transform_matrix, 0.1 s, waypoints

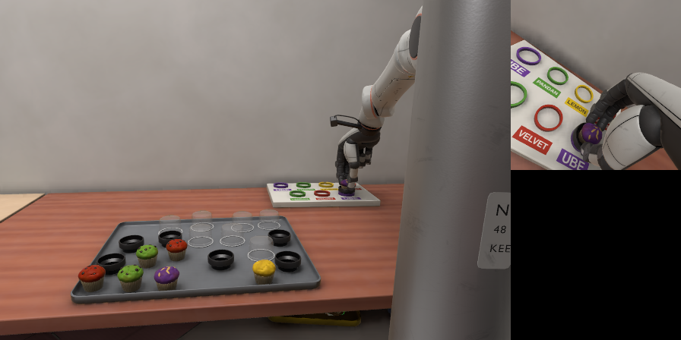R 857 -17 863, 2 0 -100, 100 8 2, 31, tips 21 40 176, 34 93 178, 9 92 177, -14 59 84, -30 58 76. Base. Camera -215 249 1143, 97 2 -22, 3 -100 0
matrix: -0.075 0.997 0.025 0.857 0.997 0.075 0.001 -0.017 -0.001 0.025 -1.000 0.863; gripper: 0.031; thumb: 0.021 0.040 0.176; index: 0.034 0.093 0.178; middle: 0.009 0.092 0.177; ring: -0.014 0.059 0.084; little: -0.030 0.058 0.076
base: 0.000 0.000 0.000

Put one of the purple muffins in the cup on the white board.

matrix: -0.075 0.997 0.023 0.857 0.997 0.075 0.001 -0.017 -0.001 0.023 -1.000 0.863; gripper: 0.017; thumb: 0.021 0.044 0.176; index: 0.034 0.091 0.177; middle: 0.009 0.091 0.177; little: -0.030 0.057 0.076
